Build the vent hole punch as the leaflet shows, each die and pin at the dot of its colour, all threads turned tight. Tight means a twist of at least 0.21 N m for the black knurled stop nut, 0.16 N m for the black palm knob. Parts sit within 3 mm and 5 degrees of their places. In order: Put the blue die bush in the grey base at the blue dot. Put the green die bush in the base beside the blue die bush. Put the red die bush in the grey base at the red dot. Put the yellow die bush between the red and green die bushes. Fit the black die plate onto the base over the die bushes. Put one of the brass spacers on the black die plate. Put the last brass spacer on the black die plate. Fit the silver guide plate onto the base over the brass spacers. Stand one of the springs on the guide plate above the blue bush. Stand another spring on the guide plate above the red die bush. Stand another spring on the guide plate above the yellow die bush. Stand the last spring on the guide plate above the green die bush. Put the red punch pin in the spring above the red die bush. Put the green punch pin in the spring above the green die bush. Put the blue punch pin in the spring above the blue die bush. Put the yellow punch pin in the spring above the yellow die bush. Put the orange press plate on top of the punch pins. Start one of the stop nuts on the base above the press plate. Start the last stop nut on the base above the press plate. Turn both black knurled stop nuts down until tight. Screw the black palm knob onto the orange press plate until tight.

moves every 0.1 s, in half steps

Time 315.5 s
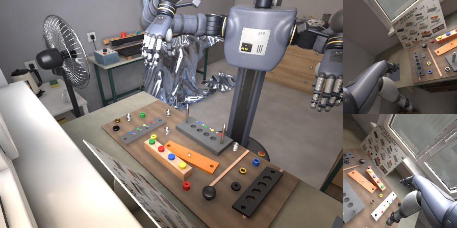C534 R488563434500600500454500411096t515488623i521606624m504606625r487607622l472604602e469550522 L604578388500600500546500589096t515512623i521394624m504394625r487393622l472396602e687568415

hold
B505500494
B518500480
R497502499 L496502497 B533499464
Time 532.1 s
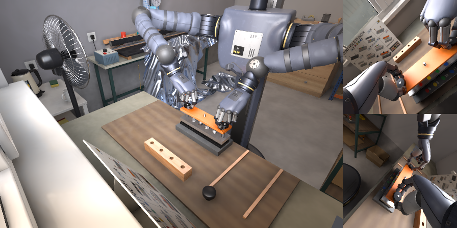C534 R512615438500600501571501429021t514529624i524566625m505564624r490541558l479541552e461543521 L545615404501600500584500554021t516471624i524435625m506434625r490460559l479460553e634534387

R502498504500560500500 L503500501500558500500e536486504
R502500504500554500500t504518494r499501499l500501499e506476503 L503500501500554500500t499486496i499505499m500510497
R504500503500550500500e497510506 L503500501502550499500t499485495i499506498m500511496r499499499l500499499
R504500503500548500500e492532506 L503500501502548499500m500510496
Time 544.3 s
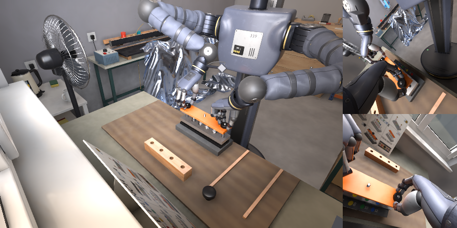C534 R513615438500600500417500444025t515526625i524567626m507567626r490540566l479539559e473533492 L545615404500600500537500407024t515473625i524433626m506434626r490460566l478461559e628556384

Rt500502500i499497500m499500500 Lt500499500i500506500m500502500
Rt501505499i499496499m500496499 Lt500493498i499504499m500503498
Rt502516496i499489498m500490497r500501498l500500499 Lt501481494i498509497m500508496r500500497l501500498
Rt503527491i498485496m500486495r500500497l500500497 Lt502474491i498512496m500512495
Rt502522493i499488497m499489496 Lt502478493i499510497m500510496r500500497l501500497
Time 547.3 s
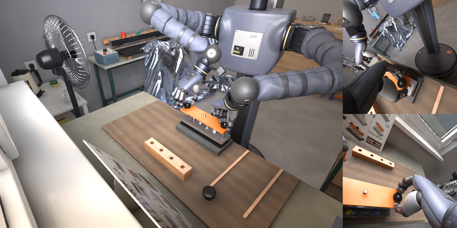C534 R513615438500600500410500457035t514522624i524572626m506572626r490540562l478540555e475534488 L545615404500600500524500403033t518477624i523429625m506429625r490459561l478460555e623557385

R501500502500458500500r500500504l501498504 L500500500500458500500t497501500r500499504
R500500500500478500500r500500502l501499503 L500500500500478500500l500500502e520494499
Rr500500502 Lr500500502
Rl500500502 Lr500500502
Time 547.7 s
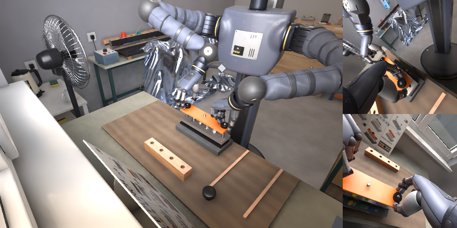C534 R513615438500600501417500444034t514522624i524572626m506572625r490540565l479539558e473533492 L545615404501600500537500407034t516478624i523429625m506429625r490459564l478460558e628556384

Rt501504500i500494500m500496500 Lt499496500i500504500m500505500r500501502l501501502
Rt501508500i500491500m500492500 Lt500492500i500508500m500508500
Rt501508499i499496499m500497499r500500499 Lt500492499i500503499m500503499r500501500l501501501
Rt500502500i500499499m500498500r500500501 Lt500498500i500502500m501500500r500500501
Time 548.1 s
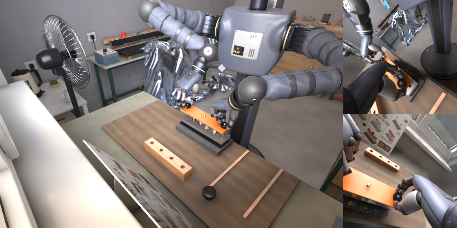C534 R513615438500600500417500445025t515527624i524567625m506567625r490540565l479539559e473533492 L545615404501600500537500407025t515473624i523433625m506433625r490460566l479461559e628556384

Rt500506499i499494499m500497499r499500500 Lt500494498i500504499m500504498r500500499
Rt501517495i499488497m500491497r500501498l500501498 Lt501483495i499510498m500511497r500500497l500499498
Rt503528489i498483495m499486494r500500497l501500497 Lt503472490i498515495m499516494l500500497
Rt503528489i498484495r500500497l501500497 Li498515495r500500497l501500497
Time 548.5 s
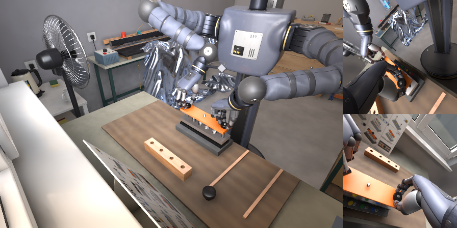C534 R513615438500600500417500445021t515529624i524565625m506565624r490540564l479539557e473533492 L545615404501600500537500407021t515471624i524435625m506435625r490460563l479461557e628556384

R500498500500504500500t503528489i497483495m499486495r500500497l501501498 L500498500500504500500t503472489r500500497l501499498
R498498501500518500500r500500497l501500498 L500498500500516500500m500514494r500500497l501499498
R498498501500532500500r500500497l500500498 L500498500500530500500l500500498
R498500501500538500500t505528489r500500497l500500498 L501498502500538500500r500500497l500500498
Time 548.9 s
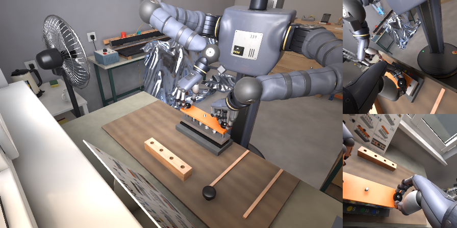C534 R513615438500600500409500458020t512529624i524564626m506565625r490540560l479539555e474534490 L545615403500600500523500403021t518470624i524435625m506435625r490460560l479460554e625557384

R499500503500540500500 L503500501500540500500e463500503
R499500503500540500500i498486495r500501497l500501498 L503500501500540500500t498473490i498516495r500499497l500499498
R500500504501540502500t510527490i498487495m500487494l500501498e517500476 L505498502500540500500
R500500504501540502500t512526491i497488496m500487495 L505498502500540500500
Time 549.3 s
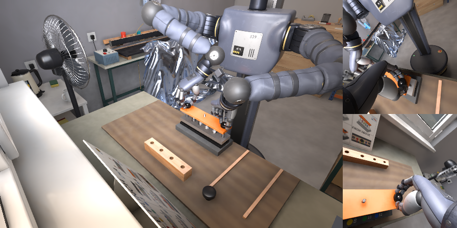C534 R513615437500600500401500484020t508529623i525562625m506566625r490541557l479541552e478535484 L545615404500600501495501400019t522470624i524436625m506436624r490459557l479459552e618558385

R500498504501542502500t513525491i497489496r499501499l500501499 L503498501500540500500t493473490m500513495r499499499l500499499e465496507
R500498504502542499500t514525491l500501499 L500500500499540498500
R500500504502538499500r499501499 L500500500497538499500
R500500504500524500500t515524492r500501499 L503500501498524501500t490475489r500499499
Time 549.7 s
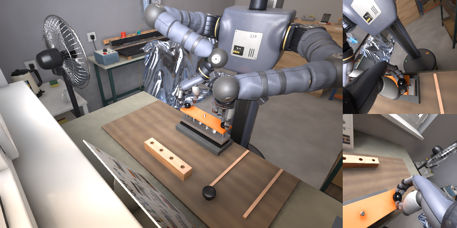C534 R513615438500600500401500511020t510529623i525564625m506564625r490542556l478542551e480537480 L545615404500600500469500405018t525469624i524436625m506436625r490458557l478458552e611557387

L502500499t487475489l500500499
Rt515524492m499490496r500501499
Lt485476490i498513496
Rt515524492
Lt484476490r500499500
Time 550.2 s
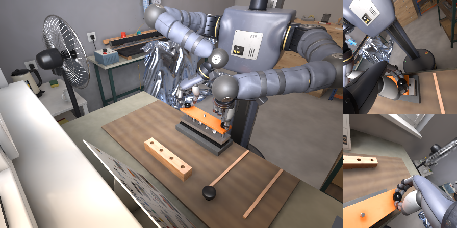C534 R513615438500600500401500512020t512529624i526564625m506564625r490543556l478542551e481537480 L545615404500600500468500405018t524469623i524436625m505436625r490458556l478458551e610558387

R499500498t514524491i496486495
R499500498 Lt483476490m501512495
hold
Rt508526490i496486495m500489495
Ri497485495
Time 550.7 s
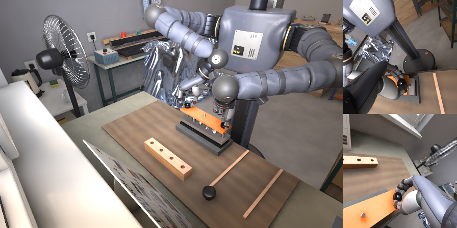C534 R513615438500600500401500512021t517529624i524564625m506564625r490543556l478542551e481537480 L545615404500600500469500405019t523469624i524436625m506435625r490457556l478458551e610558387

Rt507525491i497486495 Lt487477490i498511496
Rt503512497i499493498m500494498 L493498504500502500500t495489497i499503499m499508498
R500500500499498498500t500499500i499500500m500499500 L491498505500500500500t504501500i500496501m499502499
R500500500499488498500t500498500i500501500m500501500 L493498504500490500500t504503500i500495501m499500499
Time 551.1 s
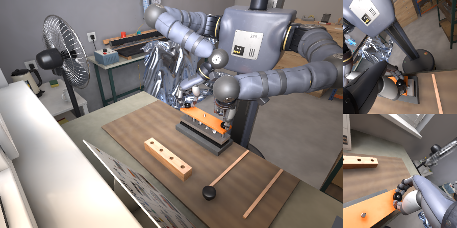C534 R513615438500600500401500511022t517528624i525565626m506566625r490543556l478542551e480537480 L546615403501600500468500405019t521469624i524438625m506433626r490457556l478458551e611557387

R500500500500478500500t501497500i500503500m500502500 L495500503500478500500t502504500i500495500m500499499
R500500500500470500500t501496500i500503500m500504500 L496500502500468500500t501504500i500495500m500498499e525498492
R500500500500464500500t500495500i500505500m500505500r500499502l500499502 L498500501501464502500t497506500i500494500m500496500r500502502l500501502
R500500500500458500500t499497500i499504500m501505500r500499503l500499503 L500498500501458502500t494505501r500503504l500501503
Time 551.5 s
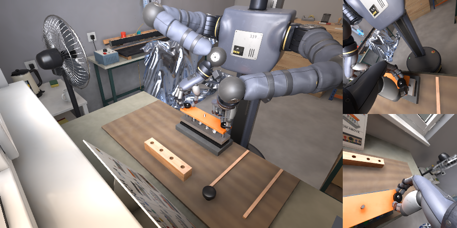C534 R513615438500600500400500490030t517524624i525569626m505569625r490542556l478542551e479536483 L545615403500600500489500401028t523474624i524431625m506430625r490457556l478459551e615557386

R498500501500450500500t498498500m501502500r500498507l501498506 L500500500500450500500t494504501m500498501r500502507l501502506e549498490
R501500502500450500500t498500500r500500505 L500500500500450500500t495502500r500500505l501500504
R501500502500456500500r500499503l500500503e484488531 L501498502500456500500t497500500r500500503l501500502
R500500500500470500500r500500502l500500502 L501500502500470500500r500500502l500500502
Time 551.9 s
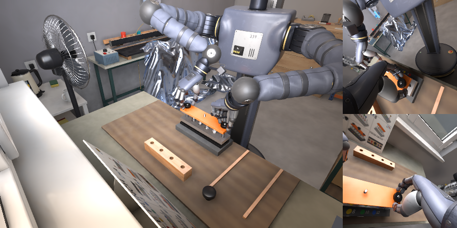C534 R513615438500600500410500457034t515522624i524571626m506572625r490541562l479540557e475534489 L545615404500600500523500403034t516478624i524429625m506428626r490459563l479460556e624557384

R500498500r500500502l500500502 Lr500500502
Rr500500502l501499502 Lr500500502
Ri500499500m500499500r500499503 Lm500502499r500500502l501501502
Rt500509500i500490500m500491500 Lt500491500i500508500m500510499
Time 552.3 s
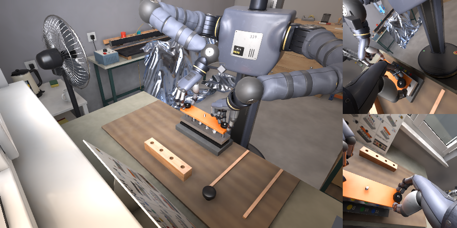C534 R513615438500600500412500452034t515522624i524571626m506571625r490540565l479539559e474533491 L545615403500600500529500404034t515477624i524428625m506429626r490459565l478461558e626557384

Rt500503500i500497500m500498500r500500501 Lt500497499i499501500m500502499
Rt501514497i499493498m500494498r500501498l500500499 Lt501487497i499506499m500506498r500500498l500500499
Rt500505499i499496499m500497499r500501500l500500501 Lt502479493i498508498m500510496r500500497l500500497
Rt501516496i499489497m499491497r500500498l500500498 Lt502477493i499510497m500512496l501500497
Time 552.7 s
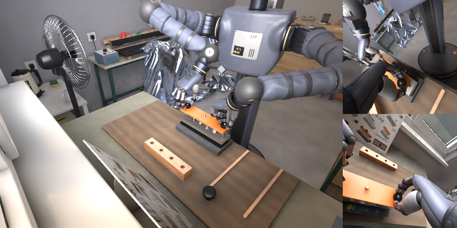C534 R513615438500600500412500452024t515528624i523566625m506567625r490541565l479539559e474533490 L545615403500600500529500404023t516471623i523434625m506433625r490459564l479461558e626557384

Rt502526491i498484496m499486495r500500497l501500497 Lt501484495i499507498m500509497r500500497l501499497
R500500500500508500500t503529489i498484495m499485494l501500497 L501498502500508500500t501482495i499508498m500511497r500500497
R500500500500522500500t503529489i498484495r500500497l501501497 L501498502500522500500l500500498e479496504
R500500500500532500500r500500497 L500498500500530500500r500500497l500500498
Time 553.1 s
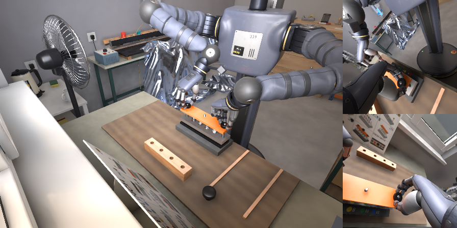C534 R513615438500600500409500458021t514529624i524564625m506565625r490540562l479539556e475534489 L545615403500600500522500402022t516471624i523434625m506434625r490459561l479460555e624557384

R500500500500534500500l500500498 L500500500500534500500t500480494i499509498m500511496l500500498
R499500503500534500500t506529489r500500497l500500498 L501500502500534500500t499477492i499511497m500512495r500499497l500499498
R499500503500534500500 L503500501500534500500t498475490i499513496m500513494l500499498
R499500503501534502500t509528490i497487496r500501497l500501498 L503500501500536500500t497473489m500513494
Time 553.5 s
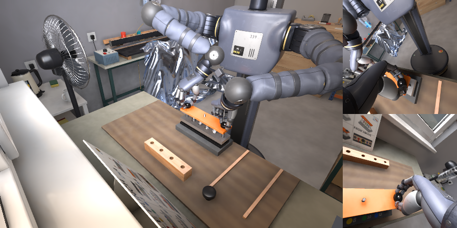C534 R513615437500600500402500482020t510529624i525562625m506565625r490540559l479540553e477536484 L545615403500600500498500400020t520470624i523434625m506434625r490459558l479460552e618558385

R499500503501536502500e514502479 L500498500500536500500t496474490r499499498l500499499e468494508
R500500504500536500500t513526491i497488496m500486495 L501498502499534498500t495475490
R500500504500536500500i497489496r499501499l500501499 L501498502499534498500
R500500504502528499500t516524492m499486495 L501498502500526500500t491476490r500499499l500499500
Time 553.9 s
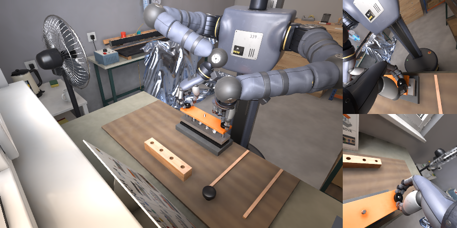C534 R513615437500600499400500506019t506529623i525561625m507566625r490541557l478541552e480537480 L545615403500600501473501404019t523469623i523435625m506435625r490458556l478459551e611557387

Rt518523492i497491496r499501499l500501499 L501498502500514500500
Rt519523493i497491497m498487495r500502499 Lt488476490
Rt518522493i497489496m499489496
Rt513521493m500491496 Lt487475490
Rt508510498i498494498m500496498r500499500
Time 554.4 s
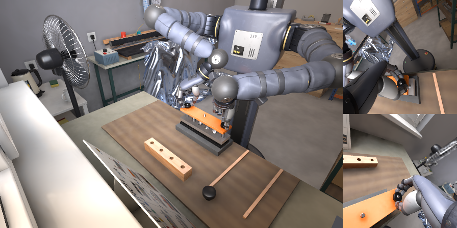C534 R513615438500600501401500512020t509529623i525564625m506564625r490543556l478542551e480537480 L545615403501600501468501405019t523469623i523435625m506435624r490457556l478458551e610558387

Rt499500500i500500499m501500500 Lt486475490
Rt500498500i500501500m500502500 Lt485475490
Rt501497500i500503500m500502500
Rt502496500i500504500m500503500 Li499508497
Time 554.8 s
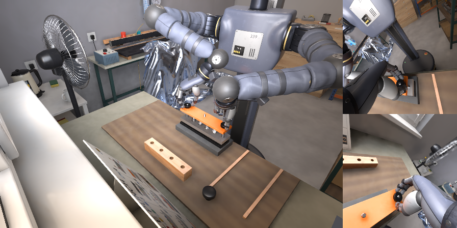C534 R513615438500600500401500512025t509527623i525567625m506567625r490542556l478542551e480537480 L546615403501600500468501405018t519469624i523438624m506434625r490457556l478458551e610558387

Rt503494500i499506500m500506500r500499502l500499502
Rt504495501m500506500r500498506l500499503 Lt488476489i500506498m500515494
Rt504497501i499503500m500504500l501497504
Rt504499501m501500500l501499505
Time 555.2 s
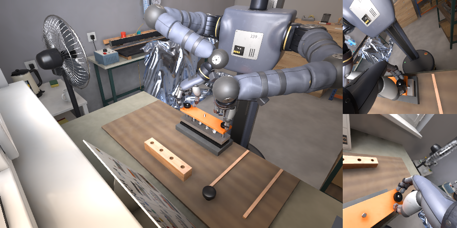C534 R513615438500600500401500512036t513521624i524572625m506573625r490540561l478539554e480537480 L546615403501600500468501405017t519469623i524439624m507433625r490457556l478458551e610557387

Ri499500500r500500502 Lt490477490i499505498m499514494
R499488503m500499500r500500502l500500503e504482503 Lt495489497i499502500m500507498
R499472503500498500500r500500502e510458506 Lt500501500i500499500m500501500
R496464505500488500500r500500502l500500502e505452518 L493494504t500502500i500498500m500499500
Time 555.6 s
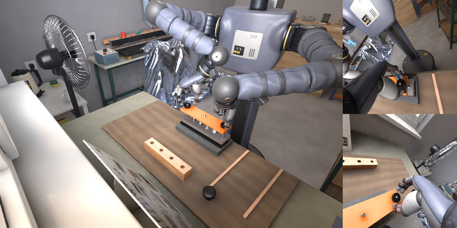C534 R513611438500600500401500511036t515521625i524572625m506572625r490540564l478539558e481533480 L546615403501600501467501405020t521470624i524437624m506433625r490457556l478458551e610557387

R488468508500474500500r500500502e492462531 L495490503t499503500i500497500m500497500
R485478510500466500500r500500502 L495480503498494501500t498503500i500497500m500496500
R487488509500464500500 L496468502498482501500t497505500i500495500m500495500r500501502l500501502
R486494512500464500500 L500474500500452500500t496505500i500495501m500498500r500501504l500501503e542484490
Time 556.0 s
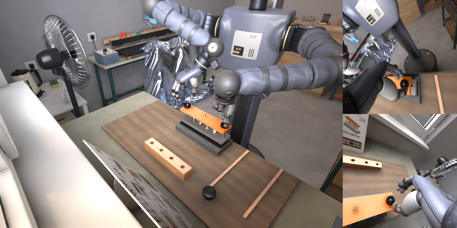C534 R510607440500600500401500487036t515521625i524572625m506572625r490540566l478540559e479528487 L545610404500600500477500403029t519475624i524432624m506428625r490458557l478458552e611556387

R482496514500462500500e468502551 L502488499500418500500r500503505l501502505e574486482
R479496516500462500500e462510558 L504498498500396500500i500497501r500501506l501501503e595490484
R476496519500464500500 L502500499500388500500l501502504
R475494517500466500500 L500498500498388501500t499501500r500500504e597478497
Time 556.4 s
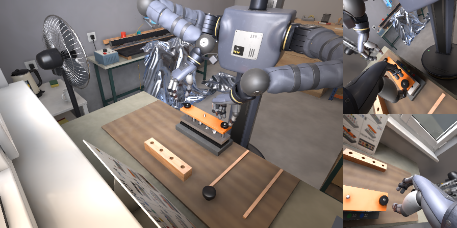C534 R506607443500600500408500460036t515521625i524572625m506572625r490540566l478540559e471529499 L545610403501600500549499413034t516477624i524429625m506428625r490460563l479461557e629553384

R476496519500466500500 L501500502499390503500l501501503
R479496516500468500500 L501498502501400502500r500500502l500500502e565450509
R482498514500472500500 L499500503501416502500
R483498511500476500500 L498500501501428502500r500500501
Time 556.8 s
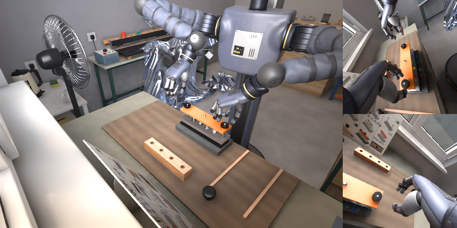C534 R501606446500600501420500441036t515521625i524572625m506572625r490540566l478540559e466530512 L545610404501600500593499464035t515478624i524429625m506428625r490460566l479461559e643544386

R483498511499480498500 L500500500500434500500e509442513
R485498510498480501500 L500500500500436500500e501454511
R486498512498480501500 L501500502500438500500e501492502
R487498509500480500500 L501500502500438500500t500502500i499498500m500498500e501528493
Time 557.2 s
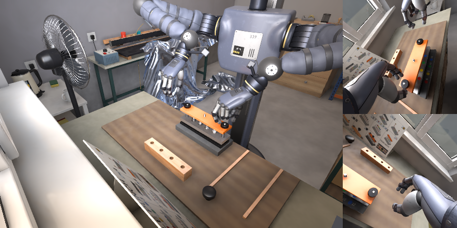C534 R498605449500600500430500429036t515521625i524572625m506572625r490540566l478540559e464532522 L545610404501600500600499509035t515478624i524429625m506428625r490460566l478461559e644537387

R485496510500476500500 L496492493500446500500t500508500i499492500m500492500
R481496515500470500500 L493484483501462502500i500492500
R476498519500466500500 L486490469498472501500
R474498520500464500500 L481510451498470501500
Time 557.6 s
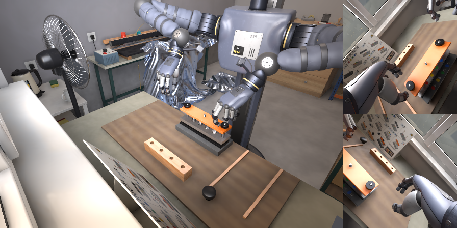C534 R494605452499600500447500415036t515521625i524572625m506572625r490540566l478540559e462535535 L543608399500600500593500536050t515486624i524421625m506420625r490460566l478461559e643539387

R475496517502462499500 L476526436500466500500
R476496515502462499500 L473534426502464499500
R474496516500464500500e506538567 L471536423500462500500
R473496518499464498500e508536563 L471534423498462501500
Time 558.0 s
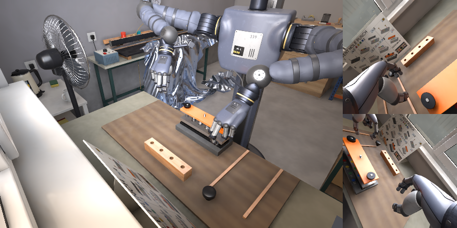C534 R488604455500600501472500404036t515521625i524572625m506572625r490540566l478540559e462542550 L538615383500600501580500560051t515486624i524420625m506420625r490460566l478461559e636544385

R476496519499466498500 L471532423497462499500
R481496515498470501500 L471532423499462498500
R488498508498478501500 L471536423500462500500e446524501
L470536421498464501500e445522504
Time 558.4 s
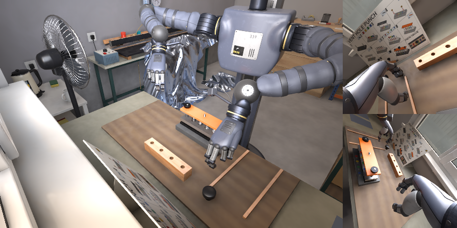C534 R485603458500600499491499400036t515521625i524572625m506572625r490540566l478540559e464546559 L531623367501600501560499580051t515486624i524420625m506420625r490460566l478461559e625549385

R498500501 L471534423498464501500e445524506
L472532424498462501500e439530509
L476528436498468501500e445524511
L482520453498478501500e460518510
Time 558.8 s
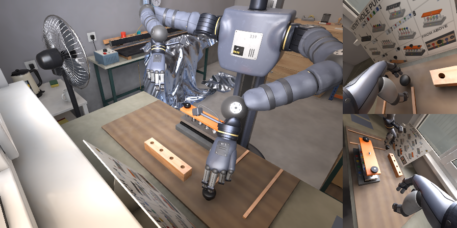C534 R485603458500600499491499400036t515521625i524572625m506572625r490540566l478540559e464546559 L526629352500600500539499592051t515486624i524420625m506420625r490460566l478461559e613554387

L490512472498486501500
L494506485500492500500
L499502494
hold
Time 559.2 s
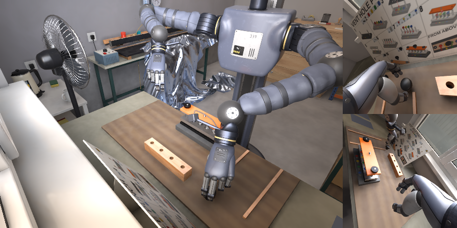C534 R485603458500600500491500400036t515521625i524572625m506572625r490540566l478540559e464546559 L525630349500600501535499594051t515486624i524420625m506420625r490460566l478461559e609556388

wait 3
L500500500
hold
L500508500
L498522501498500501500
L498530501
